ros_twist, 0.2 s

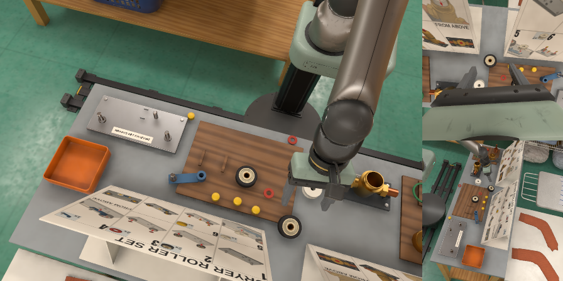R 651 -11 182, 36 4 -93, 19 -98 3, 74. Camera 887 -168 843, -42 -10 -90, -30 95 3

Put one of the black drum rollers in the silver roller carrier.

twist: {linear: {x: 0.031, y: 0.039, z: -0.234}, angular: {x: -0.05, y: 0.07, z: -0.04}}
gripper: {position: 0.074}
